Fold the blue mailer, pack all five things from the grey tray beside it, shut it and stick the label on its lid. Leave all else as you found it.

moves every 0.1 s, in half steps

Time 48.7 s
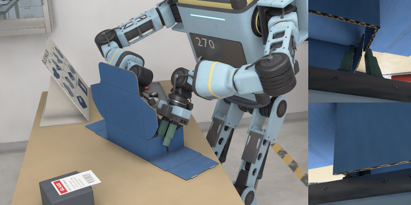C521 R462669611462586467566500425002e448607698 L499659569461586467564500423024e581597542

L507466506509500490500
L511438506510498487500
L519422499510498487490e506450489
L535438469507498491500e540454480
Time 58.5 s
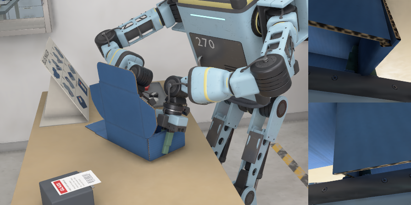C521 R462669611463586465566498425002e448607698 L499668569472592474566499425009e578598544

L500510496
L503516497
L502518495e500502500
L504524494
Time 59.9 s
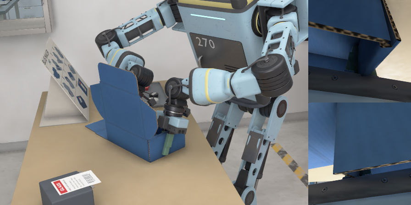C521 R462669611462586466566500425003e448607697 L499669569471593476565500424009e579598544

hold
hold
L497502497500500500500
hold
R499514503499498503500
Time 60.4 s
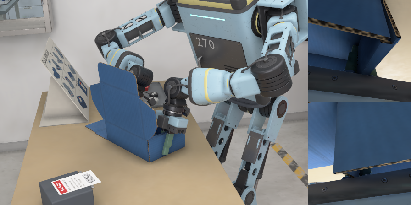C521 R462669611462586467566500425003e448607698 L499669569472593476565500424010e578598544

R498514501499498503500
hold
L501504497498500501514
L501504497498500501504
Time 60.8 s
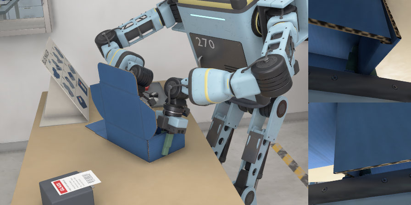C521 R462669611462586467566500425003e448607698 L499669568471593476565500424012e579598544

L501508497
L503526497
L507538495498500501500
L509538494496500501500
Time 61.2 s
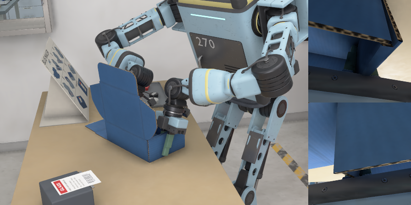C521 R462669611462586467566500425003e448607697 L499669568471592476565501424013e579599544

hold
hold
R499502496500500500500
hold
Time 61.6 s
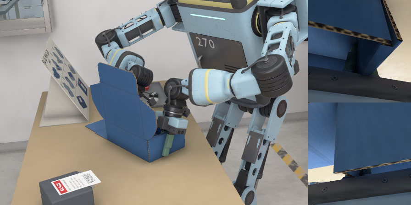C521 R462669611462586467566500425003e448607697 L499669568472593476565500424013e579599544

hold
L506536493
R497502497500500500521 L506534493495500504487
L505520496
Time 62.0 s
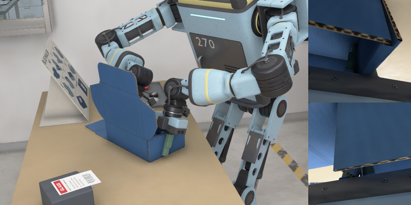C521 R462669611463587467566500425019e448607697 L499669569472593477565501424009e579599544

R499502496 L503504497
R503490501501498502500 L503500497
R507476506502498499500
R510448509504500494500
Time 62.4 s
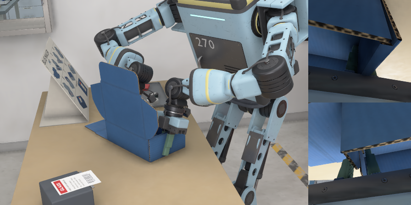C521 R462666611463587467566500425024e447606698 L499669568471593475566500425009e579599544

R513424510507502491500e488456496
R511408511509500490500e485446495
R506410515511500489489e486448501
R479438538507500491500
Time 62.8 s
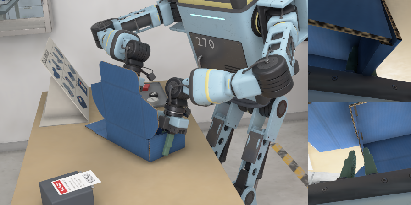C521 R464646615470591473566500425013e444596698 L499669568471592475566500424009e579599544

R447472562502500495492
R428508575 L500504500501500502500
R428526573499500496500 L500504500501500504500
R429538571495500493500e502498604 L500504500502500506500
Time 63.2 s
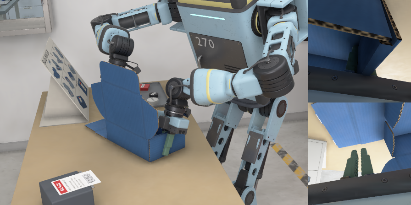C521 R451647628472592473566498425008e442594717 L499669568470592476565501424009e580599544

R430542568493500494492e509496600 L500504500505500507500
R432546567493500494500e514498591 L500504500505500507500
R439548563493500494500 L501504502502500506500
R455556545494502496500 L501504502504500505500
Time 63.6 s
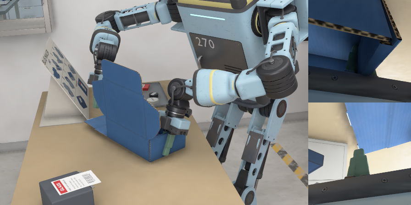C521 R435658644476592468566491425000e444593736 L499669568468592479565506425009e582599543

R473560525 L501504502505500507500
R490558508 L500504500
R500548500500500500500
R509528490497500497500
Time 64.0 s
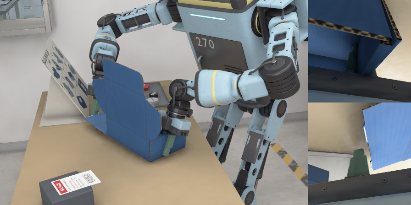C521 R433668646477592467565490425000e446597739 L500669568466592481565509425009e584599542

R514508482493500494500 L498504501
R515490483491500493500 L498504501498500501500
R509480490489500489500 L498504501496500500500
R509470490487500488500 L498504501493500498500
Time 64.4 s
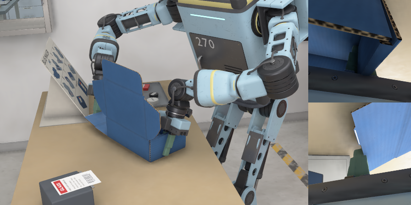C521 R436666643483590460564480426000e446598739 L500669568468592479565506425009e583599543

R512462487487500490514 L498504501493500498500
R518450480491498493509e496480501 L498504501493500498500
R525438471497498497521e490478485 L498504501493500498500
R536434456503500501500e484484459 L498504501496500500500
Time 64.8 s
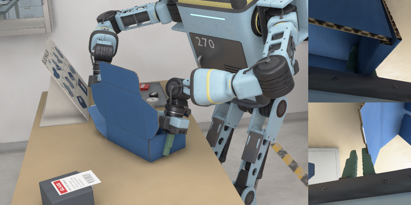C521 R440654638487589456564474428019e446594740 L500669568471593475566500425009e580599544

R545438446507500506524
R550448442507500506500
R550460442506500504517
R547478443499500498500
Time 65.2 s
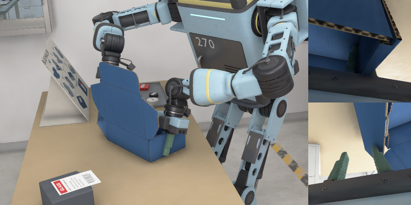C521 R451644626484590459565478427052e442593726 L500669568472593476566500425009e580599544

R544494446490500491522
R539514452487502488500 L496502501497502503500
R536526456487500488511e503524475
R535536458487500490500e507524474
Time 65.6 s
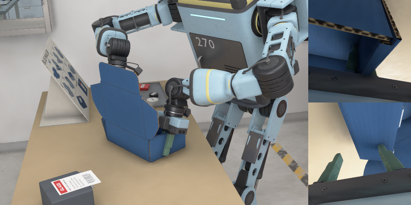C521 R459647616491587451562466429077e442597718 L500669568472593475566500425009e580599544

R535538458491500493491
R533530459
R529526465500500500490
R522520474506500504500
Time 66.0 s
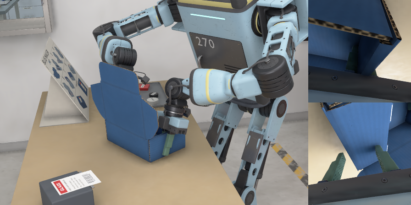C521 R466653608493586449561463430065e444602711 L499669568471593476565500424009e580599544

R515520483513500510494
R505522491519500516500
R501528497523500521489 L498502501497500503500
R497534503523500521500
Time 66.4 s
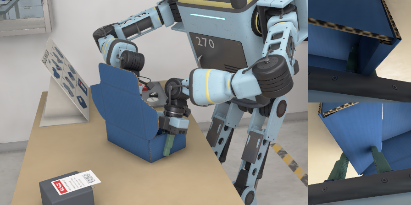C521 R466657607480590462564482426049e446603701 L500669568473593476566500425009e579599544

R500534504519498516484
R493534509518498514500e505498470
R495534509517498511500
R491530510511500506500
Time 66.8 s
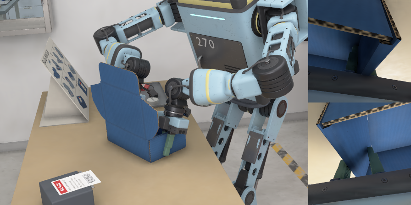C521 R465662609472592473566498425033e447602693 L500669568472593476566500425009e579599544

R490526513503500503503
R489524515
R490520513500500500500
R491518510
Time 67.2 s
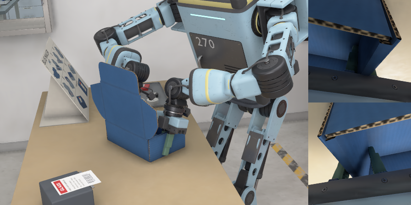C521 R464667611471592473566499425037e447604695 L499669569472593476565500424009e579599544

R492514507504502500483
R492510507
R491506510503502503465
R490502508
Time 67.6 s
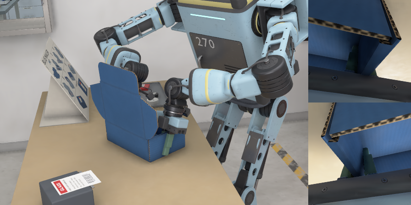C521 R463667612471592472566498425010e447604696 L499669569472593476566500424009e579599544

R497500503505500502500
R500498500
R500496500
hold
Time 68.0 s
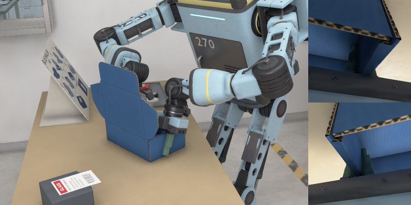C521 R463666611470592474566500425009e447604696 L499669568472593476565501424009e579599544

hold
hold
R500510500501500497508
R500520500
R501524502504500499508
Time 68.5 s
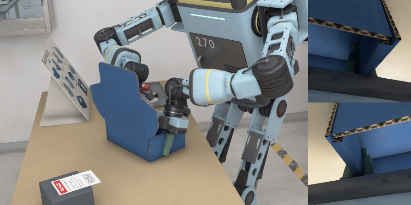C521 R463667611471592473566499425010e447604696 L500669568472593476566500425009e579599544

R501530502
R500530504
R500530504500502500508
R498532505
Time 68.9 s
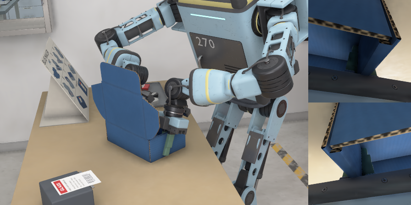C521 R463669611472592475566500425010e448606696 L500669568473593476566500425009e579599544

R497532503499500503514
R497534503499500503503
R495534504500500504497
R495534504498502505497
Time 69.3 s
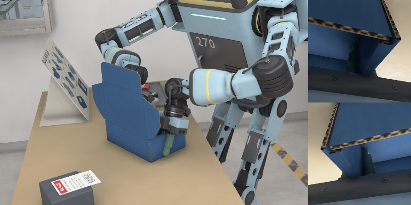C521 R463670611473593475566499425017e448606695 L500669568473593476566500425009e579599544

R495534504498502505497
Re503510501
hold
hold
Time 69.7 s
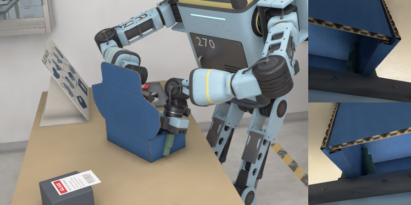C521 R464670612473593476566499425014e448605695 L500669568473593476566500425009e579599544

hold
R494516502496500506495 L497500497495502504504
R494502502
R494494502497500508497 L497494497
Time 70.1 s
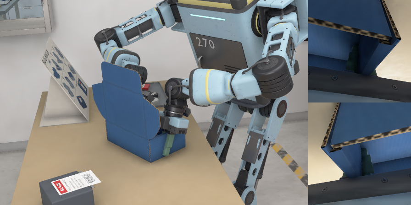C521 R464670612474593476566499425010e448605695 L500669568472593476566500425009e579599544

R494488500 L497488499
R493482505498502505500 L496484501
R493482509 L495484504498502501500
R491490514499504503500 L490492508
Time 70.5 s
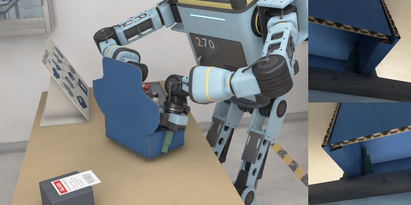C521 R463667613471592475566500425009e447604697 L498666569470592475565500424009e579598543

R490498519 L487498511499504498500
R492502518500504500500 L489502511e484494504
R494502513 L494502507499502498500
hold
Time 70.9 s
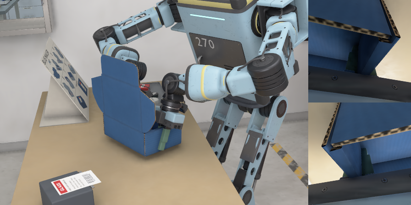C521 R461666616470592475564500423009e446604700 L496665571469592475563500423009e576597544

L502502499
hold
R499502503
B500500499
B498504493
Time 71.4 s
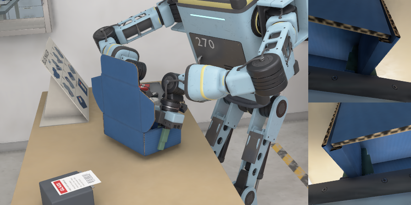C521 R461666616470592475564499423009e446604700 L496665572469592475563500422009e576597545

B495510481
B491517466
B487524453
B485529444
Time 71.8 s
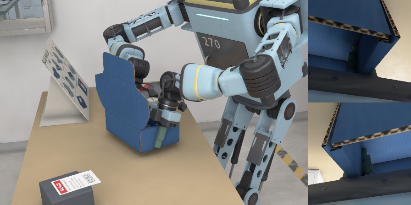C521 R463666624468592478557499418009e456604709 L493665576467592478556500417009e571597542

B484533437
R500500500 B483535434
B483535434
B484533437
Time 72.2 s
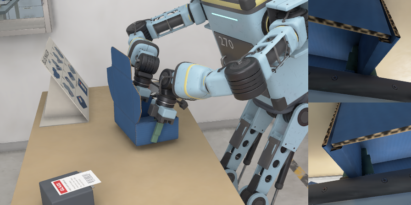C521 R471666641464592485537499407009e479604724 L490665588463592486536500407009e560597538

B486529444
B488524453
B491518464
B494511478
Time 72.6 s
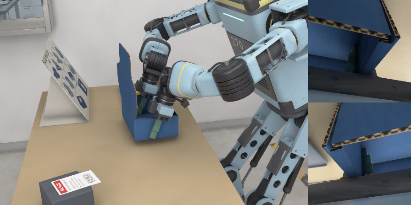C521 R477666650462592490525500403009e498604732 L489665595461592491524500403009e551597537

hold
hold
hold
hold
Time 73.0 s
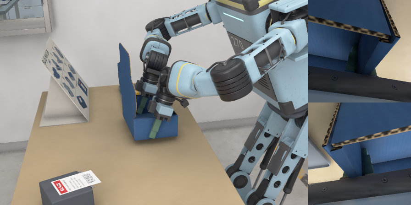C521 R477666651462592490524499403009e500604733 L489666596462592491524500403009e550597537

hold
hold
hold
R500502500500500500500 L500502500500500500500
R500508500 L500508500
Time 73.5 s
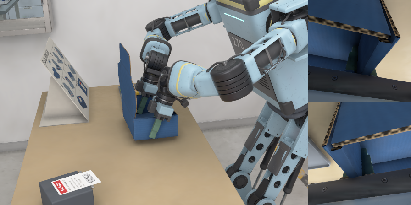C521 R477666651462592490524499403009e500604733 L489666596462592491524500403009e550598537

R501512502 L501514497
R499514503 L501514497499498498500
R499512503 L500512496
R499508503501498502500 L500510496
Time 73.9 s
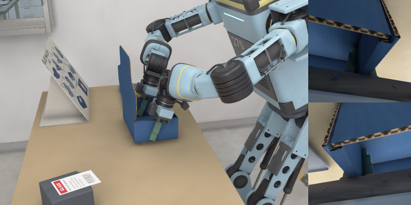C521 R477669651463592490525499403009e501605733 L489668596462592491524500403009e550599537

R500506504
hold
hold
R500500500500500500500 L500500500500500500500
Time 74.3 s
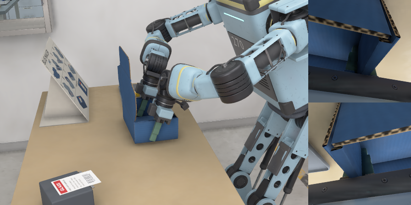C521 R477669651463593490525500403009e500605733 L489668596462592491524500403009e550599537

hold
hold
hold
hold
